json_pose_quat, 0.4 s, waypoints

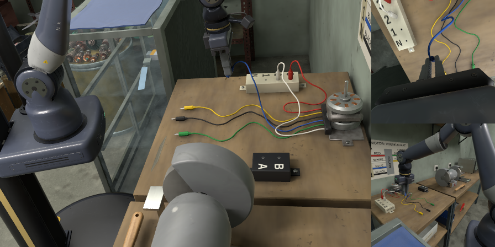R 581 -30 120, 10 -2 -99, -26 -96 0, 11. Camera 449 -1005 647, -1 82 -57, 98 -9 -15
{"arm": {"position": [0.581, -0.030, 0.120], "rotation": [0.005, 0.990, -0.132, 0.051], "gripper": 0.011}}

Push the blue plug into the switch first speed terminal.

{"arm": {"position": [0.656, 0.006, 0.120], "rotation": [0.035, 0.953, -0.136, 0.267], "gripper": 0.000}}
